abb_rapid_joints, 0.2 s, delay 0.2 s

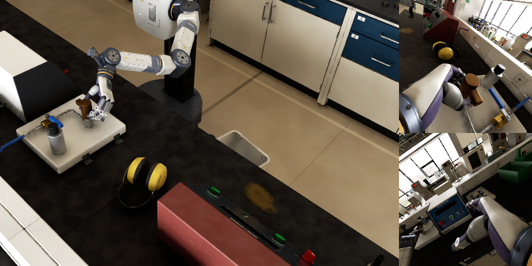R joints 113 47 -61 132 -114 91 -36, 455 -79 1125, 53 74 -42, 81 -59 0, 96, tips 15 -12 123, 21 106 124, 4 106 125, -13 107 122, -28 104 102. L joints 77 35 -49 63 14 -72 120, 821 416 940, 83 -9 -54, -11 -99 0, 43, tips 13 -16 124, 21 -74 125, 4 -74 126, -12 -71 122, -28 -90 109. Torso joints 465. Camera 1430 1414 1939, -56 -44 -70, -66 75 6
T_ROB_R: MoveAbsJ [113.3,46.9,-60.5,132.3,-113.9,91.0,-36.1], vmax, fine, tool0;
T_ROB_R: g_MoveTo 96.0;
T_ROB_R: Set_thumb [14.9,-12.0,123.1];
T_ROB_R: Set_index [21.1,105.6,124.2];
T_ROB_R: Set_middle [3.9,106.3,125.3];
T_ROB_R: Set_ring [-12.6,106.7,121.6];
T_ROB_R: Set_little [-28.1,104.3,102.2];
T_ROB_L: MoveAbsJ [77.0,35.4,-49.3,63.4,13.5,-72.0,120.2], vmax, fine, tool0;
T_ROB_L: g_MoveTo 42.7;
T_ROB_L: Set_thumb [12.5,-16.1,124.3];
T_ROB_L: Set_index [20.9,-73.9,125.4];
T_ROB_L: Set_middle [4.2,-73.7,125.7];
T_ROB_L: Set_ring [-12.3,-71.4,121.7];
T_ROB_L: Set_little [-27.6,-90.1,108.9];
Set_torso [465.3];

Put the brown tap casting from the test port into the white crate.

T_ROB_R: MoveAbsJ [113.3,47.0,-60.5,132.4,-113.9,91.0,-36.1], vmax, fine, tool0;
T_ROB_L: MoveAbsJ [77.1,35.3,-49.3,63.4,13.6,-72.2,120.2], vmax, fine, tool0;
T_ROB_L: g_MoveTo 17.7;
T_ROB_L: Set_thumb [21.6,-73.0,96.1];
T_ROB_L: Set_index [20.0,-40.5,113.3];
T_ROB_L: Set_middle [4.2,-55.9,119.4];
T_ROB_L: Set_ring [-12.4,-60.9,118.9];
T_ROB_L: Set_little [-27.6,-88.1,109.9];
